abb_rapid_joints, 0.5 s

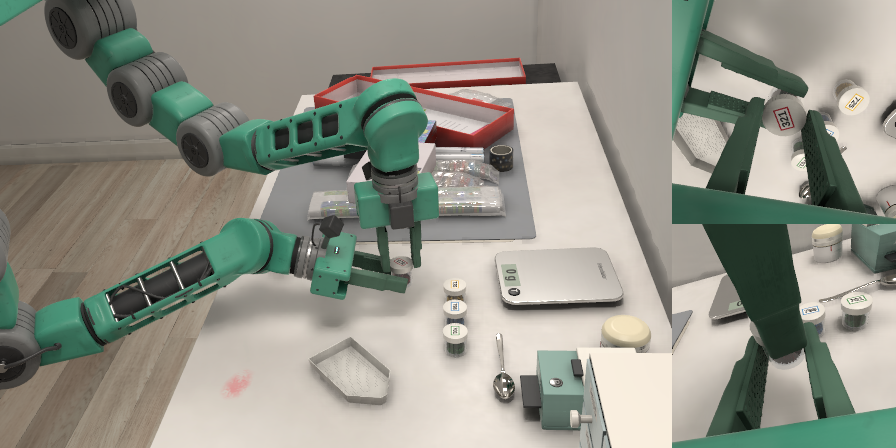R joints -25 -8 -6 119 128 44 28, 549 -91 806, 96 0 -26, 0 -100 1, 30. L joints -31 46 8 58 120 147 75, 540 -92 829, 0 0 -100, 97 24 0, 34. Torso joints 316. Camera 623 -1021 1474, -16 84 -52, 99 12 -10
T_ROB_R: MoveAbsJ [-24.5,-8.3,-6.0,118.8,128.4,44.4,28.2], vmax, fine, tool0;
T_ROB_R: g_MoveTo 29.6;
T_ROB_L: MoveAbsJ [-31.3,45.9,8.4,58.1,120.2,147.4,75.2], vmax, fine, tool0;
T_ROB_L: g_MoveTo 34.1;
Set_torso [315.9];

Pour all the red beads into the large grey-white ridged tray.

T_ROB_R: MoveAbsJ [-24.5,-8.4,-6.1,118.8,128.3,44.3,28.7], vmax, fine, tool0;
T_ROB_R: g_MoveTo 0.4;
T_ROB_L: MoveAbsJ [-31.4,48.3,2.9,61.9,118.6,149.2,133.8], vmax, fine, tool0;
T_ROB_L: g_MoveTo 0.0;
